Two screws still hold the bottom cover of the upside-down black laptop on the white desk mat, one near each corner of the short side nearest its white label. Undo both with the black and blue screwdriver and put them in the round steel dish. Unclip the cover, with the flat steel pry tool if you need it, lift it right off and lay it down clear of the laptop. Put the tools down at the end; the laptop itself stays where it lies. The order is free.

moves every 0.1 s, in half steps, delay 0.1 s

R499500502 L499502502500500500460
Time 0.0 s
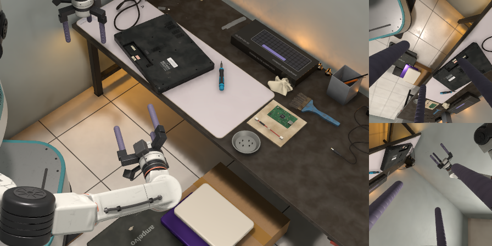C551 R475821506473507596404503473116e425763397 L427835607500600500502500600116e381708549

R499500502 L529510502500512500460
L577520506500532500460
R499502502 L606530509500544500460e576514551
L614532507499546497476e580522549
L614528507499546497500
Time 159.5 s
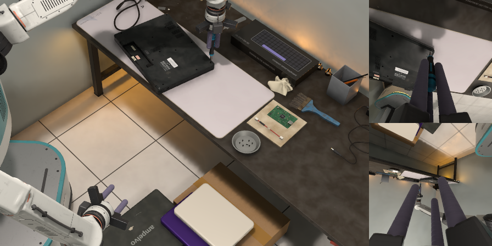C551 R459859467523557579430566473048e396737408 L533868631500600500587500451017e437786618

L498500499500588500500
L497500501500588500500
L496500502500586500500
L497502501500566500500
L497504501500532500500
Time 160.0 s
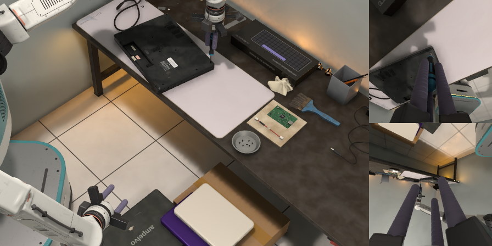C551 R459859467523557579430566473048e396737408 L533867631500600500531500405017e436787620

hold
L499504502
L499504502e506516499
Le503512499
L497504501
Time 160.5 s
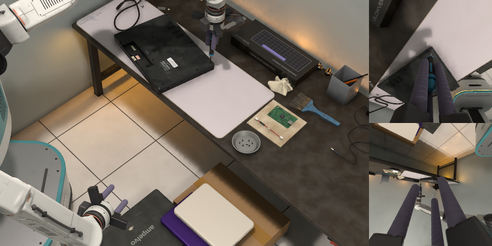C551 R459859467523557579430566473048e396737408 L533868631500600501517501402017e436789621

hold
hold
L497504501500464500500
L497504501500426500500
L498504499500412500500
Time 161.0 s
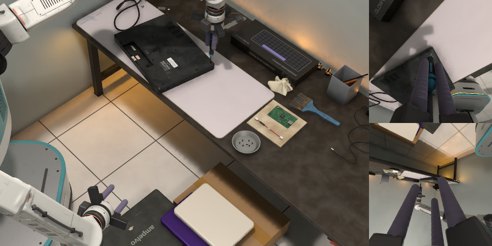C551 R459859467523557579430566473048e396737408 L533868631500600500535500406017e436788621

L498506499500412500500
L499506502500412500500
L499506502500412500500
L497506501500412500500
L497506501501412498500
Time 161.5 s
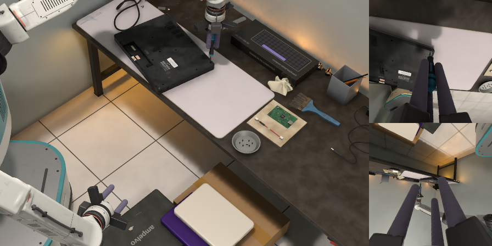C551 R459859467523557579430566473048e396737408 L533868631500600500596500471017e437785617

L497506501501412498500
L499506502500412500500
L499506502500412500500e509506487
L497506501500412500500
L497506501500412500500
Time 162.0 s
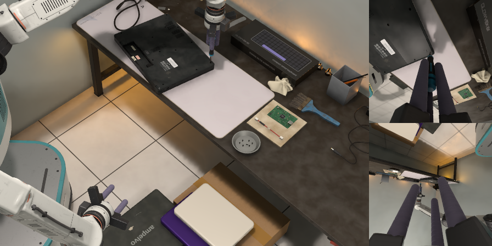C551 R459859467523557579430566473048e396737408 L533868631500600500590500544017e438783615

L497506501500412500500
L497506501500412500500
L497506501500412500500
L497506501500412500500
L497506501500412500500
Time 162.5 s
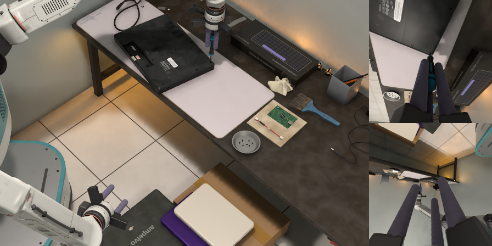C551 R459859467523557579430566473048e396737408 L533868631500600500527500596017e439781611

L497506501500412500500
L499506502500412500500
L498506499500412500500
L497506501500412500500
L497506501500432500500
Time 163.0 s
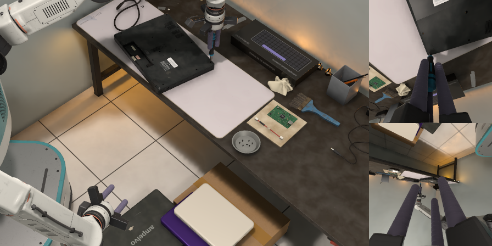C551 R459859467523557579430566473048e396737408 L533868631500600500440500580017e441779606

L499504502500468500500
hold
hold
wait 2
L497502501
hold
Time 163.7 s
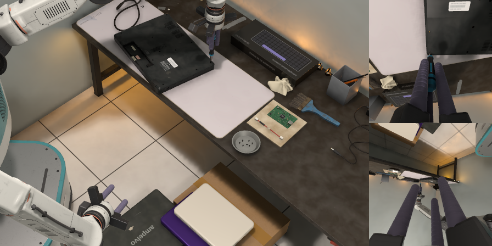C551 R459859467523557579430566473048e396737408 L533868631500600500429500571017e441779606

hold
L498500499
hold
L497498501
hold
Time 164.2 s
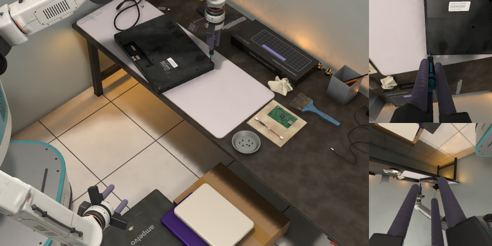C551 R459859467523557579430566473048e395737408 L533868631500600500430500571017e441779605

L499498502
L499498502
L497496501
L497492501
L497490501
